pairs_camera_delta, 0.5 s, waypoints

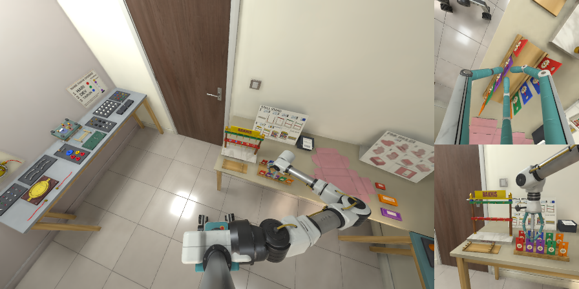R 434 228 1146, 2 50 87, 32 -82 46, 20, tips 0 -16 199, 14 8 199, -14 8 199. Base. Camera 1196, -1 -53 -85

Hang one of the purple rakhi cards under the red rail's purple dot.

position x=+0 y=+0 z=+0 grip=-13 thumb thumb_x=+0 thumb_y=+8 thumb_z=+0 index index_x=-6 index_y=-3 index_z=+0 middle middle_x=+6 middle_y=-3 middle_z=+0
